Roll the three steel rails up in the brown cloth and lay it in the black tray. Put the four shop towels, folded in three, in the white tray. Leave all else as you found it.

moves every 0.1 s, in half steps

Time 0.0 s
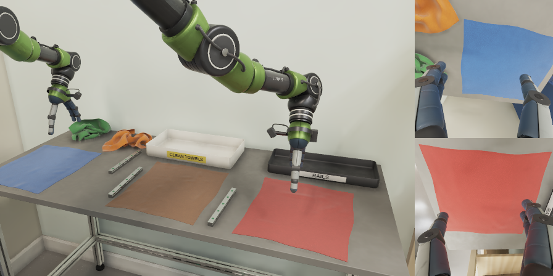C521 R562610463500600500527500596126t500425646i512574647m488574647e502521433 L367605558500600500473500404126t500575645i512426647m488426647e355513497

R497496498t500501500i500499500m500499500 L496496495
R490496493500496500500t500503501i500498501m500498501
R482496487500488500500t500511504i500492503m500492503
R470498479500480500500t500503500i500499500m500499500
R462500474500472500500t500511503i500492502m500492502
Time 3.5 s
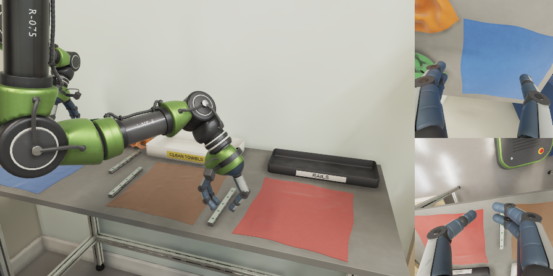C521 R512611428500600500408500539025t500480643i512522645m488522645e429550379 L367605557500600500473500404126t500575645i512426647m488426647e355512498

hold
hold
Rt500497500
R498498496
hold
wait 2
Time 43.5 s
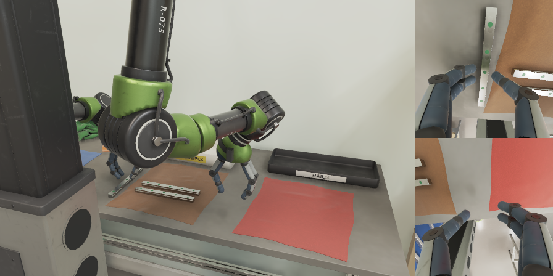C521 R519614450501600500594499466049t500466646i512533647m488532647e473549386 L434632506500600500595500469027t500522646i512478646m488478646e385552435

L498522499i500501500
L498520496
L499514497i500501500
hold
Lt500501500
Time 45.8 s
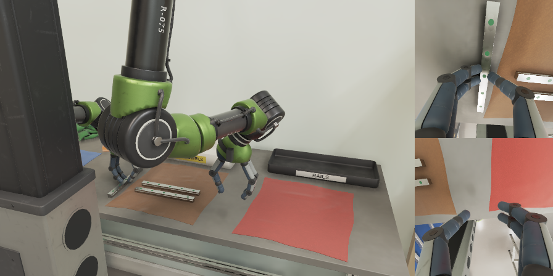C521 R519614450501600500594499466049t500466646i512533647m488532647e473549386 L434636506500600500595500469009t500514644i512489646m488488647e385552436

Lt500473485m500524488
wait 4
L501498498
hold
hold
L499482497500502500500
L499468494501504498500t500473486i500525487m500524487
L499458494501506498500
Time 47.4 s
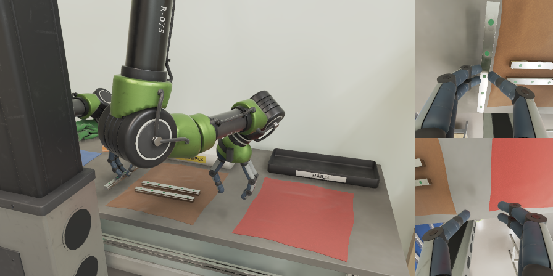C521 R519614450501600500594499466049t500466646i512533647m488532647e473549386 L434628505500600500591500459009t500514644i512489646m488489646e385552434

L510492482503530499500
L513492478501532498500
L518492474501532498500
L521494470500534500500
L523494467502536501500
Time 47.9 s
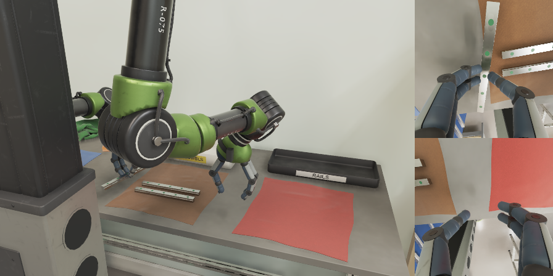C521 R519614450501600500594499466049t500466646i512533647m488532647e473549386 L437627500501600501580500440009t500514644i512489646m488489646e385552435

L527496465502536501500
L528496463502536501500
L531496463501536498500
L531496463501538498500
L531496463501538498500
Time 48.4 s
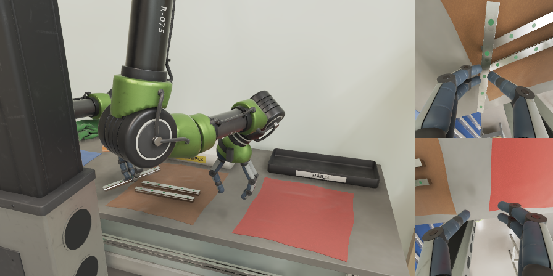C521 R519614450501600500594499466049t500466646i512533647m488532647e473549386 L442627495501600502565501424009t500514644i512489646m488489646e385552436

L530496464500540500500
L528496466502538501500
L527496468502540501500t500474487i500526486
L527496468500538500500
L527498468500540500500
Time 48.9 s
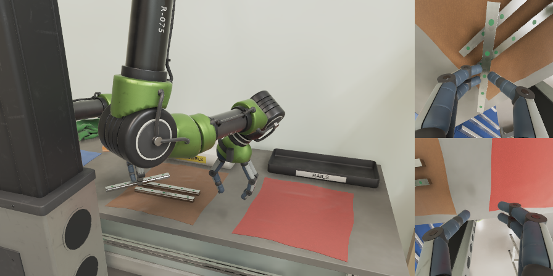C521 R519614450501600500594499466049t500466646i512533647m488532647e473549386 L449627488501600503541502409009t500515644i512489646m488489646e386552437

L526498469500538500500
L526498469500538500500
L526498469500538500500
L526498469499538502500
L526500469499538502500
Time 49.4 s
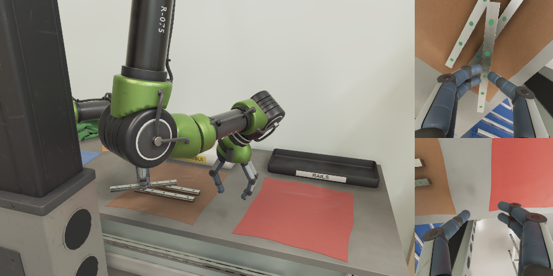C521 R519614450501600500594499466049t500466646i512533647m488532647e473549386 L453627483502600503519503402009t500515644i512489646m488489646e388552440

L525500471499536502500
L524502473500536500500
L524500475500534500500
L525500478502534501500
L524500480502534501500
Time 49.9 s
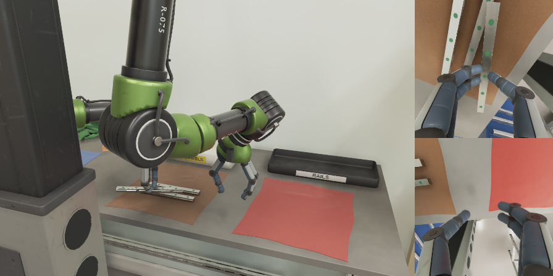C521 R519615450500600500594499466049t500466646i512533647m488532647e473549386 L459627478501600503493503400009t500515644i512489646m488489646e392552442

L521502483502532501500
L520502485500530500500
L519502486499528502500
L517506490497526501500
L517510493496522502500
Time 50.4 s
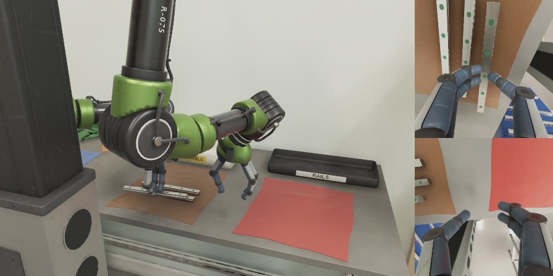C521 R519615450500600500594500466049t500466646i512533647m488532647e473549386 L463629475501600502474503404009t500515644i512489646m488489646e396551445

L515520493494518501500
L513524495494512501500
L509520497
L504512498497504501500
hold
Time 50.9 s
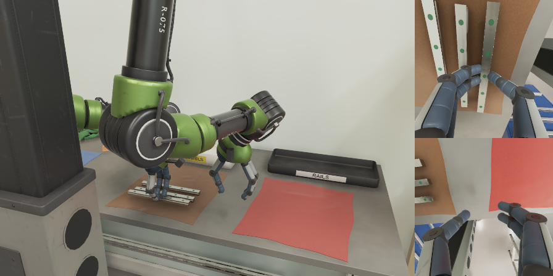C521 R519615450500600500594500466049t500466646i512533647m488532647e473549386 L465632475500600499467499406009t500515644i512489646m488489646e401551447

hold
hold
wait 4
Lt500475488i500526485m500525486
L497498498
hold
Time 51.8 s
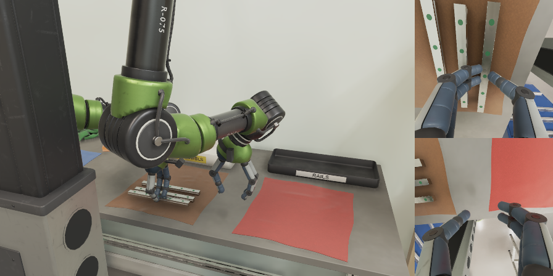C521 R519615450500600500594500466049t500466646i512533647m488532647e473549386 L465633475500600499467499406009t500515644i512489646m488489646e402550448

hold
L498500499
L498504499502500501500
L498508499
L498508499
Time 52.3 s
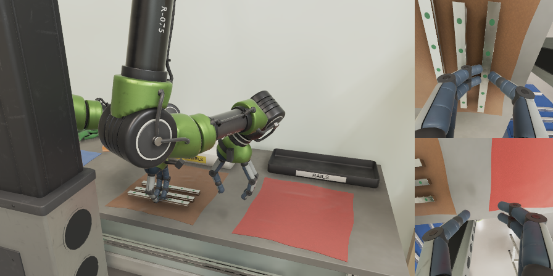C521 R519615450500600500594500466049t500466646i512533647m488532647e473549386 L465634475500600499467499406009t500515645i512490646m488489646e402550448

L497508498503500499500
L497508498
hold
hold
hold
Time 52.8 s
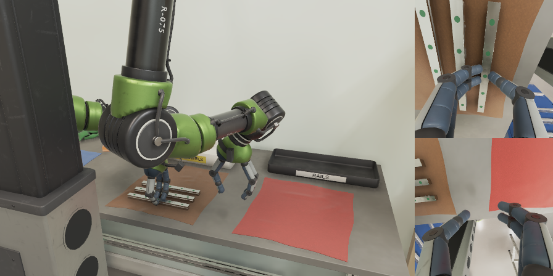C521 R519614450500600500594500466049t500466646i512533647m488532647e473549385 L465635475500600501467501406009t500515645i512490646m488489646e402550448

hold
L498500499t500480491i500520490m500518491
Lt500493497i500507497m500506497
Lt500501500i500499500m500499500
Lt500502500i500498500m500498500
Lt500502500i500497500m500497500
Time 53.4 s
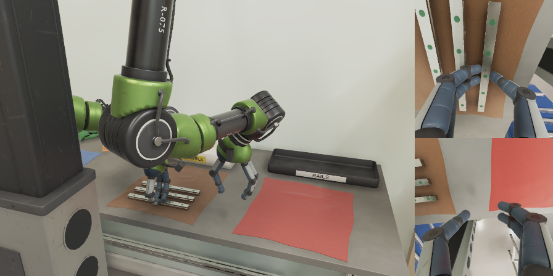C521 R519615450500600500594500466049t500466646i512533647m488532647e473549386 L465635475500600501467501406014t500519645i512488646m488487646e402550448

Lt500503500i500497500m500497500
Li500497500
Li500496500m500496500
Lt500499500i500496500m500496500
Lt500499500
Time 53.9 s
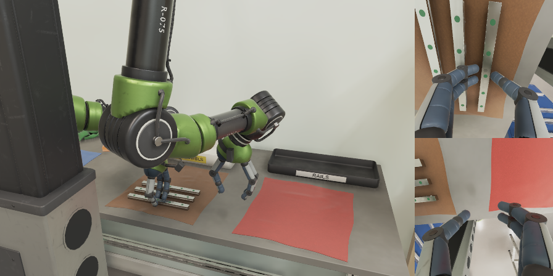C521 R519615450500600500594500466049t500466646i512533647m488532647e473549386 L465635475500600501467501406021t500520645i512483646m488482646e402550448

Li500498500
Lm500499500
Lt500501500
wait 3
L498492499i500499500m500499500
L498484499
L498478499
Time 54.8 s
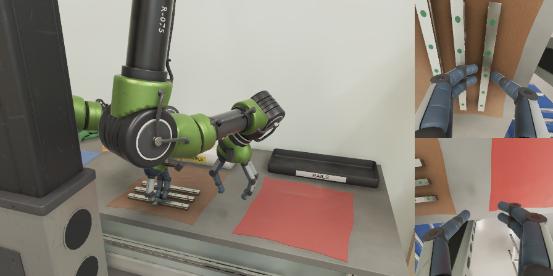C521 R519615450500600500594500466049t500466646i512533647m488532647e473549386 L465635475500600501467501406023t500521645i512481646m488481646e402551447

L498476499t500501500i500499500m500499500
L498480499
L498484499t500503500i500496500m500497500
L498488499m500497500
Lt500505500i500495500m500495500
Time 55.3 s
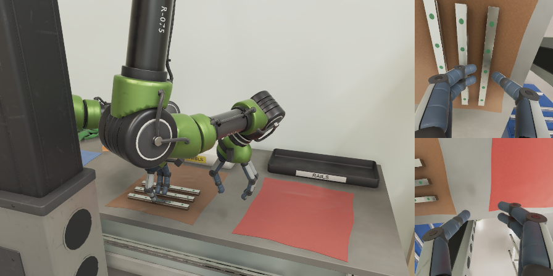C521 R519615450500600500594500466049t500466646i512533647m488532647e473549386 L465631475500600501467501406028t500523645i512478646m488478646e400551447

L498496499
L500498500t500504500i500496500m500495500
L502498501t500504500i500496500m500496500
L501498503t500504500i500495500m500495500
L501498503t500504500i500496500m500496500
